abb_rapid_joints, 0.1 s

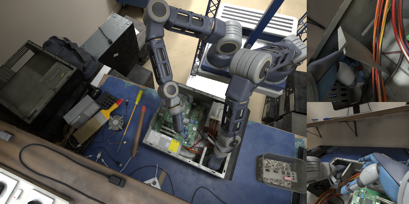R joints 79 67 74 122 -6 7 -8, 671 -161 185, 5 82 -57, 100 -6 0, 60, tips 12 -10 103, 13 88 104, 5 37 62, -8 34 55. L joints -42 57 -31 107 -24 -17 57, 747 -23 3, 3 0 -100, -100 1 -3, 10, tips 14 -22 90, 15 -53 92, 5 -37 62, -8 -34 55. Torso joints 500. Camera 853 -217 959, -31 -19 -93, -36 93 -7
T_ROB_R: MoveAbsJ [79.4,66.8,73.7,121.7,-5.5,7.3,-7.9], vmax, fine, tool0;
T_ROB_R: g_MoveTo 59.9;
T_ROB_R: Set_thumb [12.4,-10.1,103.3];
T_ROB_R: Set_index [12.9,88.3,104.1];
T_ROB_R: Set_middle [5.2,36.5,62.0];
T_ROB_R: Set_ring [-8.4,33.9,55.4];
T_ROB_L: MoveAbsJ [-42.0,57.5,-31.3,106.7,-24.1,-16.7,56.9], vmax, fine, tool0;
T_ROB_L: g_MoveTo 10.5;
T_ROB_L: Set_thumb [14.0,-21.9,90.3];
T_ROB_L: Set_index [14.7,-53.4,92.0];
T_ROB_L: Set_middle [5.4,-36.6,62.2];
T_ROB_L: Set_ring [-8.1,-33.8,55.5];
Set_torso [499.9];

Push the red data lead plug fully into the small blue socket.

T_ROB_R: g_MoveTo 60.1;
T_ROB_R: Set_thumb [12.4,-10.0,103.5];
T_ROB_R: Set_index [12.7,88.9,103.7];
T_ROB_R: Set_middle [5.2,36.5,62.6];
T_ROB_R: Set_ring [-8.4,33.9,55.5];
T_ROB_L: MoveAbsJ [-42.2,57.9,-31.5,106.7,-23.8,-17.0,56.9], vmax, fine, tool0;
T_ROB_L: g_MoveTo 9.8;
T_ROB_L: Set_thumb [14.0,-22.4,90.2];
T_ROB_L: Set_index [15.4,-50.2,91.9];
T_ROB_L: Set_middle [5.3,-36.6,61.6];
T_ROB_L: Set_ring [-8.1,-33.8,54.8];
